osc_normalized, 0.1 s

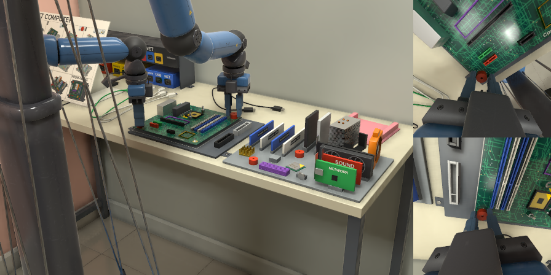R 523 -154 859, 0 0 -100, -34 94 0, 24. L 313 55 860, 0 0 -100, -77 -64 0, 29. Base. Camera -798 -1001 1489, 74 53 -42, 58 -82 -3

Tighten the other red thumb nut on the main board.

[0.000, 0.000, 0.000, 0.000, 0.000, 0.000, 0.18, 0.000, 0.000, 0.000, 0.000, 0.000, 0.000, 0.67, 0.000, 0.000, 0.000]
